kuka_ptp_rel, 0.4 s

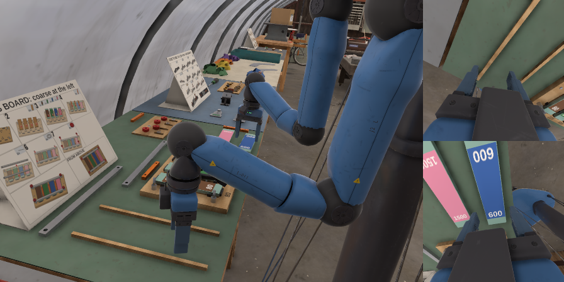R joints 57 -9 120 0 -111 45, 240 -461 52, 0 0 -100, -98 21 0, 70. L joints 0 -2 116 0 -113 15, 410 215 64, 1 0 -100, 26 -97 0, 66. Torso joints 693. Base. Camera 341 789 530, 3 -92 -38, -99 -7 9

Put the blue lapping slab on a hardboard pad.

R: PTP_REL {A1 3.64, A2 2.58, A3 -3.85, A4 0.03, A5 1.23, A6 -3.63}
L: PTP_REL {A1 -0.09, A2 0.01, A3 0.01, A4 -0.04, A5 -0.03, A6 0.08}
